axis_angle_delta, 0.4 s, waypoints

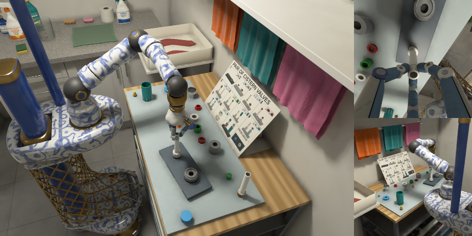R 422 -272 1019, -1 -1 -100, -99 11 0, 16, tips 0 -15 146, 15 8 146, -13 8 147. Base. Camera 195 -955 1815, 23 68 -70, 95 -31 0

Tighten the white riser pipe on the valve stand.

position: 0.0 -0.1 0.0; rotation: 0.36 0.67 -0.64 0.3; gripper: 2.2; thumb: 0.0 -0.4 0.0; index: 0.3 0.1 0.0; middle: -0.3 0.2 0.1
base: 0.0 0.0 0.0
